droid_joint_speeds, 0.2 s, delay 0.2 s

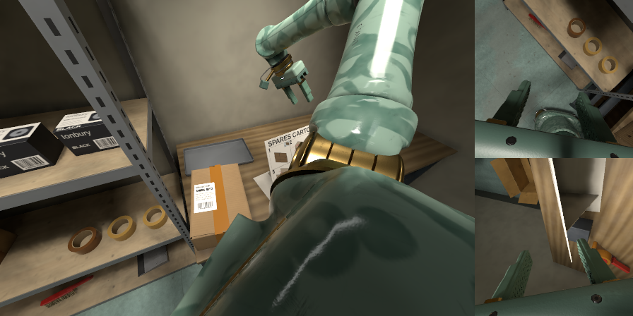R joints 0 129 -34 90 148 -115 -48, 175 -663 370, -62 -20 -76, 75 -43 -50, 60. L joints 113 56 -89 126 120 -108 105, 429 222 391, 42 0 -91, 0 -100 0, 60. Torso joints 444. Base. Head -58 45. Camera 78 -69 624, 37 -60 -71, -85 -53 0

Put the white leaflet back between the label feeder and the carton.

done
